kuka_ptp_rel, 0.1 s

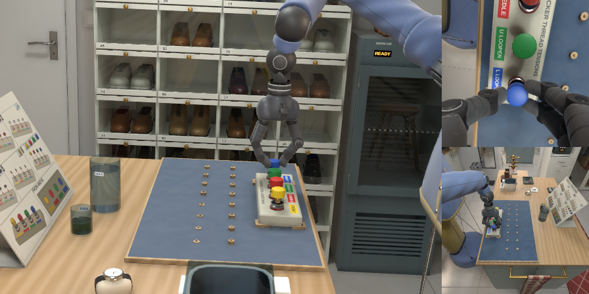R joints 128 48 -124 138 -70 14 167, 527 -252 97, -1 0 -100, 99 12 -1, 21, tips 0 -22 176, 15 21 177, -15 22 177. Torso joints 638. Camera 563 1376 610, 6 -96 -29, -100 -8 4

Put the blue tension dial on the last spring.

PTP_REL {A1 -0.01, A2 0.01, A3 0.02, A4 0.01, A5 -0.01, A6 0.00, A7 -0.53}
GRIP(7.6)
SET_thumb({thumb_x 0.0, thumb_y -10.0, thumb_z 3.0})
SET_index({index_x 0.0, index_y 5.0, index_z 2.0})
SET_middle({middle_x 0.0, middle_y 6.0, middle_z 2.0})
